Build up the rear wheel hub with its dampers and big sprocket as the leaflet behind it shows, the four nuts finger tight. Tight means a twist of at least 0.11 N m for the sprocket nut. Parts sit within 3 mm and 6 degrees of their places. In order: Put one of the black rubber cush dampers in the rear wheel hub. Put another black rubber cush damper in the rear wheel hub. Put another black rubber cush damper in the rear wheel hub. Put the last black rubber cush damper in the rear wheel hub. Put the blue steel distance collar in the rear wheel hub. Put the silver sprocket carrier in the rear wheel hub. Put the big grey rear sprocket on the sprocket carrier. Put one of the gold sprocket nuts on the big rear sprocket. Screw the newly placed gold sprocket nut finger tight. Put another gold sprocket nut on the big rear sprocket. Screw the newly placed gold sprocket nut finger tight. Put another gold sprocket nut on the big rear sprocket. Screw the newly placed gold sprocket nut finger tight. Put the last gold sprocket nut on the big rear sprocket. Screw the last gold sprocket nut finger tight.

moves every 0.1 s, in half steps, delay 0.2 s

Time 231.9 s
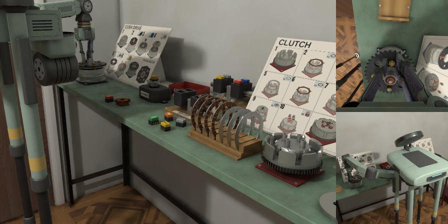C518 R400561647500600500560500580020e358512568

R500500500500378500500
R500502500500380500500e500506504
R500500500500386500500e500508504
R500500500500418500500
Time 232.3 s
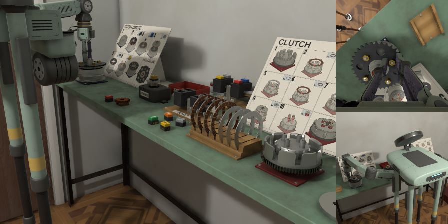C518 R401561647500600500489500599020e358512568

R500498500500454500480
R502500500500480500500
hold
R500500500
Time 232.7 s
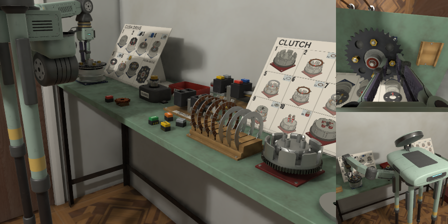C518 R401561647500600500433500574020e358512568

hold
hold
R500500500500508500500
R500500500500550500500
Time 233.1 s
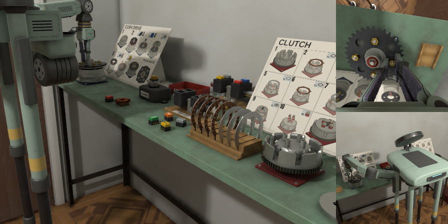C518 R401561647500600500431500573013e358512568

R500500500500596500500
R500500500500618500500
R500500500500622500500
R500500500500622500500
